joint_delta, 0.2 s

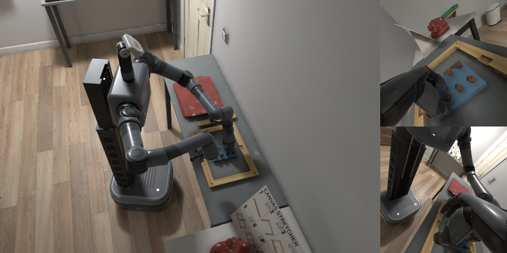R joints 81 94 -84 117 139 -69 -82, 437 -251 194, -1 0 -100, -32 95 1, 48, tips 16 15 123, 26 79 125, 6 79 125, -16 80 121. L joints 50 22 -55 81 63 -56 -17, 593 -73 38, 1 -1 -100, -32 95 -1, 15, tips 17 -24 124, 25 -68 125, 6 -44 75, -13 -41 67. Torso joints 662. Base. Camera 429 -1116 1575, -3 61 -79, 100 7 2

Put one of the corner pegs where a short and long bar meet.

R500500500500500500500499i500501500m500499500r500500500 L500500500500500500500493t500495500i500505500m500500499r500500499 B500500500
